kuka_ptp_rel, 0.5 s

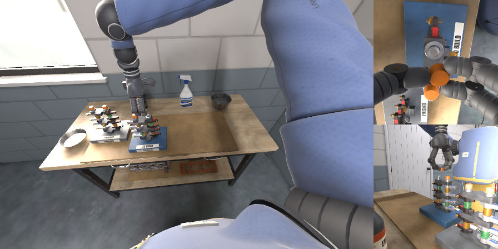R joints 121 16 -108 110 -70 25 13, 662 59 259, 0 1 -100, -99 17 1, 12, tips 0 -17 157, 15 18 160, -15 18 160. Torso joints 699. Base. Head -15 45. Camera 135 -24 656, 67 -18 -72, -26 -97 0

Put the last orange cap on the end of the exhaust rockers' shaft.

PTP_REL {A1 -1.14, A2 1.01, A3 -0.91, A4 0.61, A5 0.41, A6 -1.59, A7 -0.64}
GRIP(0.0)
